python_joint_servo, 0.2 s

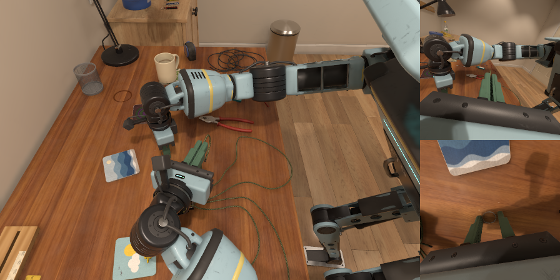R joints 113 5 -60 29 -120 93 -5, 712 -175 12, 0 1 -100, 42 -91 0, 34. L joints 95 11 -34 66 -61 83 -64, 583 -20 219, -31 -95 -10, -95 31 0, 3. Torso joints 287. Camera 548 349 667, 3 -66 -75, -100 -4 -1
right.servo_j([1.971, 0.089, -1.051, 0.500, -2.100, 1.616, -0.087])
right.gripper.move(0.034)
left.servo_j([1.665, 0.186, -0.599, 1.148, -1.065, 1.453, -1.123])
left.gripper.move(0.003)
torso.move(0.287)

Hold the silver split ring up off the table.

right.servo_j([1.963, 0.095, -1.048, 0.514, -2.098, 1.610, -0.081])
right.gripper.move(0.031)
left.servo_j([1.666, 0.185, -0.599, 1.145, -1.065, 1.454, -1.124])
left.gripper.move(0.005)
